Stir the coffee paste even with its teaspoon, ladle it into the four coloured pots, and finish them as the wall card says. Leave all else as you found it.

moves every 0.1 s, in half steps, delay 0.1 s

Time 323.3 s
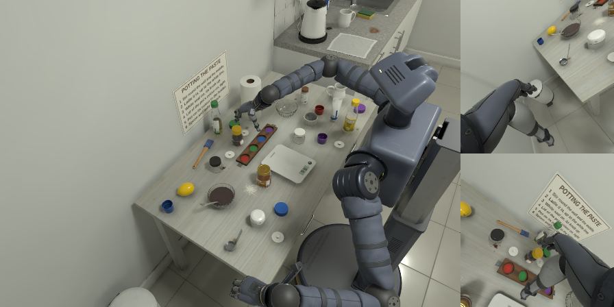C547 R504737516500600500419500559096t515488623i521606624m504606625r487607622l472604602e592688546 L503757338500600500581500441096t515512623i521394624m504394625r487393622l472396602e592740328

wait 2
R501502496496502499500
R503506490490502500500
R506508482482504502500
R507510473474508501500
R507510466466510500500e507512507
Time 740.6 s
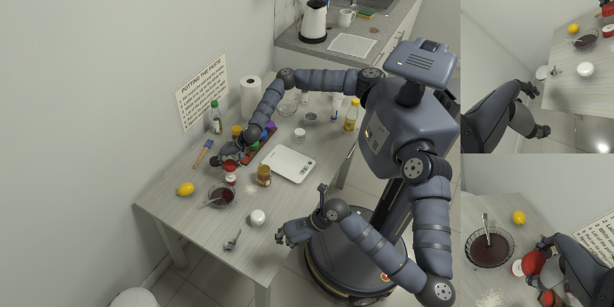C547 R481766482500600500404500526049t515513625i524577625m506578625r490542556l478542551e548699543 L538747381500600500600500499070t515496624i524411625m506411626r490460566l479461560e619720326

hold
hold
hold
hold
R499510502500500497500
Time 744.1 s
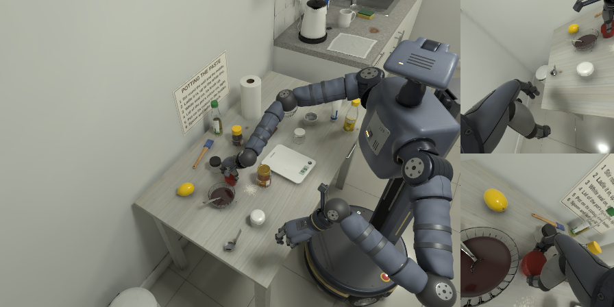C547 R481785482499600500435499576049t513513624i524577625m506578625r490542556l478542551e547714525 L538747381499600500600501499070t515496624i524411625m506411626r490460566l479461560e619720326

hold
R502516501500502497500
hold
hold
hold
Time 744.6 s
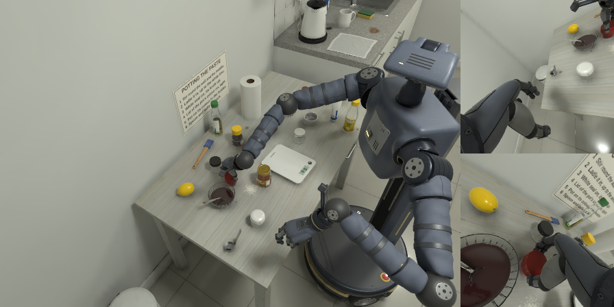C547 R481785482500600500442500582049t513513624i524577625m506578625r490542556l478542551e546715520 L538747381499600500600501499070t515496624i524411625m506411626r490460566l479461560e619720326

R503510500t506536491i498483497m499481495r499501500 L496500505506502499500
R503500500 L496500512516504499500
R504484501500498500500 L494498523533508499500
R506464499500494500500e494474518 L492496531548514498500
R513444492500480500500 L492494539561516494500
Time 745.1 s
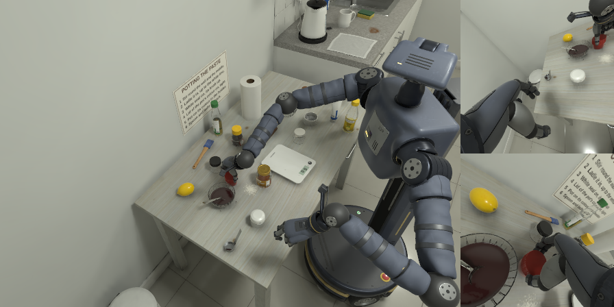C547 R482783482500600501442500581049t515513625i524577625m506578625r489543556l478542551e546715521 L537747385501599517600500495070t515496624i524411625m506411626r490460566l479461560e622719326

R525436486500464500500 L490496545567518492500
R537436480500446500500 L488498548571518490500
R543438474498432499500 L487498549571518490500
R548440471500424497500e509456566 L487500552571518487500
R551438470501422498500e513456564 L487500552572520483500
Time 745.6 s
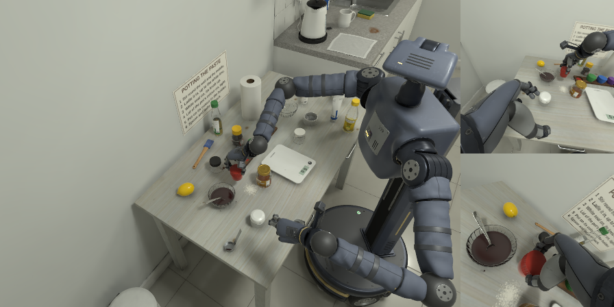C547 R490767477500600500412500548049t516513625i524577625m506578625r489543556l478542551e547705535 L535745399516570570598500478070t515496624i524411625m506411626r490460566l479461560e624727329

R551438470500422500500e517460562 L487502555570520479500
R551438470498422499500t502536491i498483496m500481495e519464556 L486502557568520478500
R551438470498420499500e519462548 L488502558568520475500
R551438470498420499500e520464544 L489502559566518474500
R549438469500422497500e519468536 L488504561564518470500
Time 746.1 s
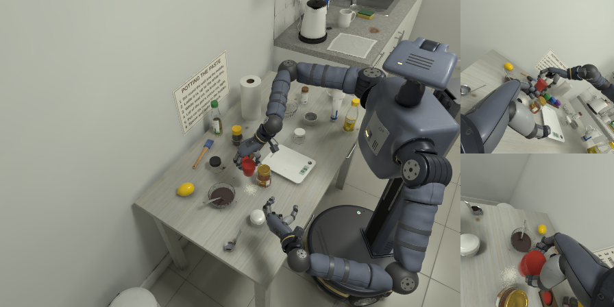C547 R504751469500600501403500477049t515513625i524577625m506578626r489543556l478542551e551694550 L532744414540511591592500460070t515496624i524411625m506411626r490460566l479461560e614748346

R551438467500422497500e514470525 L490504562563520467500
R551438467498420499500e512472518 L490504562562520466500
R549436469498420499500 L492504563560518464500
R549436469500422500500 L492504566560518462500
R549438469500422500500 L492502566559520459500e499540615
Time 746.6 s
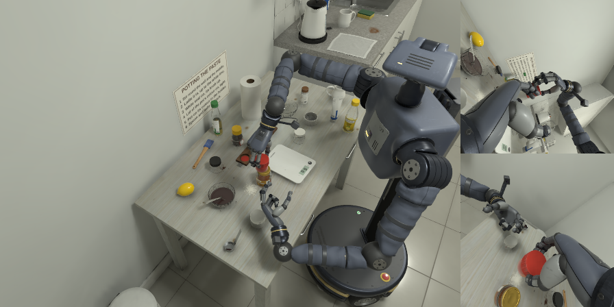C547 R517734460499600501442501418049t515513625i524577625m506578626r489543556l478542551e555686557 L530742430547448571583500445070t515496624i524411625m506411626r490460566l479461560e607762370

R551438467500420497500 L494498563555518458500e510534613
R549438469500422497500t501536491 L497496562551518460500e518524594
R545442471498428499500 L501488553541514468500e520514568
R540452475500438500500 L504480540529510474500
R528466481501456498500 L508468526515506486500
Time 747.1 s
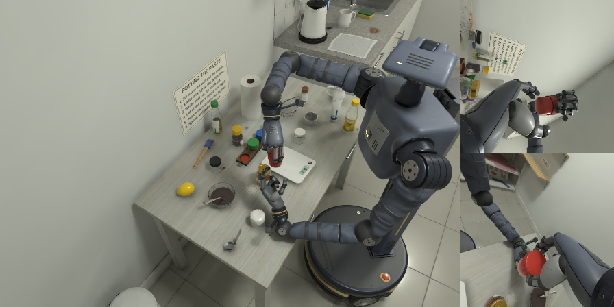C547 R530718453499600500507500400049t514513624i524577625m506578626r489543556l478542551e551684551 L528739444530410532574501432070t515496624i524411625m506411626r490460566l479461560e609769396

R518480488501474498500 L512462518506502495500
R506492495500488500500 L511458515
L512458514
L511462513
L510468510
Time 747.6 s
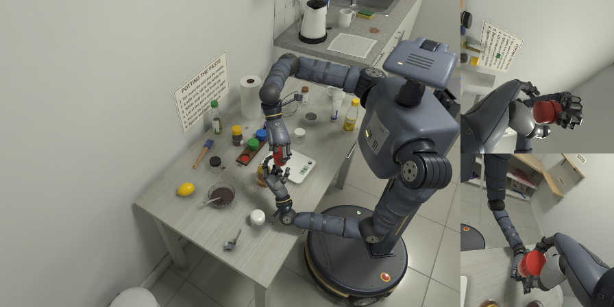C547 R533715450499600501525501403049t514513624i524577625m506578626r489543556l478542551e549684546 L531729449526407527573501431070t515496624i524411625m506411626r490460566l479461560e614771400

L508476506
L505486504t500496500i500505500m500504500
Lt500488500i500513500m500512500
Lt500488500i500513500m500512500
Lt500489500i500512500m500512500
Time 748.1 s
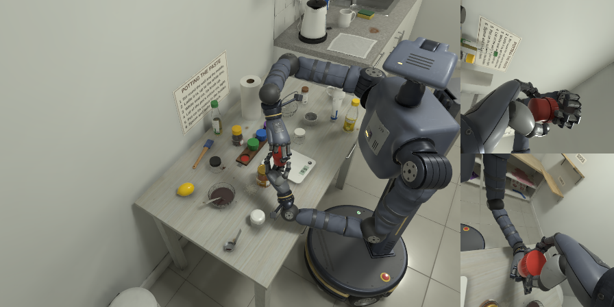C547 R533715450499600501525501403049t514513624i524577625m506578626r489543556l478542551e549684546 L532724450526407527573500431054t515488625i524420625m506419626r490460566l479461560e615771400

L500498500t500490500i500511500m500512500
Lt500497500i499502500m500503499
Lt501483497i499507499m500507497r500500498l500499498
Lt502470492i498513497m499513495r500500497l501500497
Lt503467490i498516496m499516494r500500497l501500497
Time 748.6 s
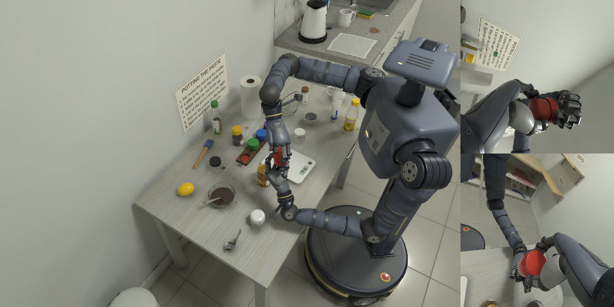C547 R533715450499600501525501403049t514513624i524577625m506578626r489543556l478542551e549684546 L532724450526407527573500431043t515483625i524425626m506424626r490460565l479461559e615771400

Lt503465489i498520495m499520493r500500497l501500497
Lr500500497
Lr500500497l500500498
Lt502473493i498516497m500516496r500500497l500500498
R500500500500504500500t504536491m500480494 Lt501475494i499515497m500514496l500500498
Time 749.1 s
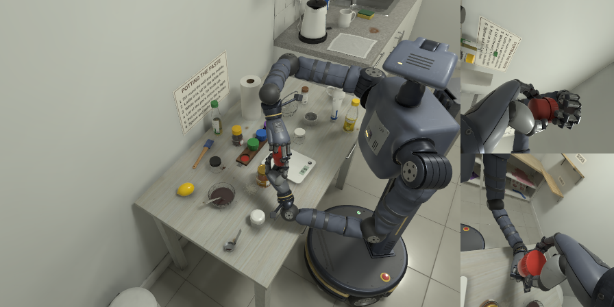C547 R533715450499600501525501403049t514513624i524577625m506578626r489543556l478542551e549684546 L532724450526407527573501431042t515482624i524425626m506425625r490460560l479461555e615771400

R500500500500520500500 Lr500499497l500499498
R500500500500542500500 Ll500499498
R502500501500566500500 Lt501471492i498516496m500516495
R502500501500584500500e522448528 Lt502466490i497518495m500518494r499499499l500499499
R503500500500592500500 Lt502465489i497519495m500519493
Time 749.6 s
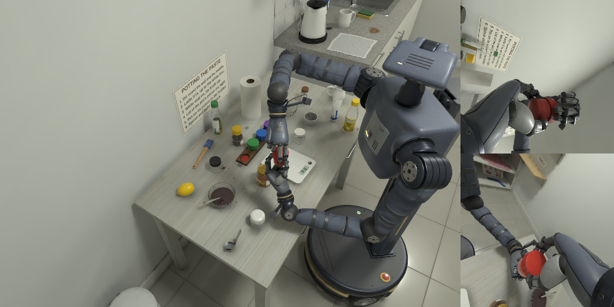C547 R533715450499600501488501401049t514513624i524577625m507578626r489543556l478542551e551681550 L532724450526407527573500431042t515482624i524426625m506425626r491459557l479460552e615771400

R501500498500592500500 Lr499499499l500499499
R501500498500594500500 Lr500498499
R500500497500598500500
R500500497500602500500
R500500497500602500500
